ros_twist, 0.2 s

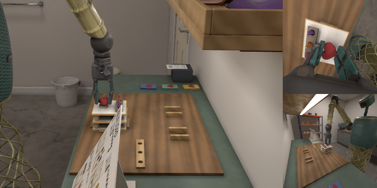R 609 -163 129, 0 0 -100, -100 3 0, 40. Base. Camera 703 -1417 660, 4 92 -38, 100 -4 2

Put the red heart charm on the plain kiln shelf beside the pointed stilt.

twist: {linear: {x: 0.000, y: -0.001, z: -0.013}, angular: {x: 0.00, y: 0.00, z: 0.00}}
gripper: {position: 0.035}
cmd_vel: {linear: {x: 0.000, y: 0.000}, angular: {z: 0.00}}
